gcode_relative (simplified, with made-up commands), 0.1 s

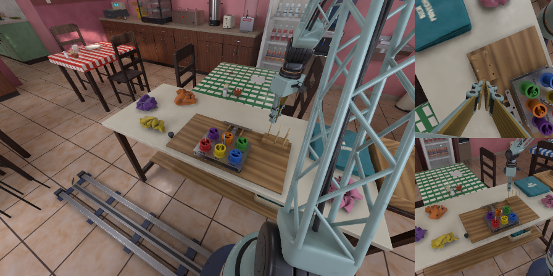R 559 -413 171, 1 -1 -100, -18 98 -1, 5. Base. Head -22 44. Camera 56 179 700, 66 -27 -70, -38 -93 0

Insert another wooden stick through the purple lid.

G91 G1 X7.3 Y19.3 Z7.5 A0.0 B0.0 C0.0 S0.0
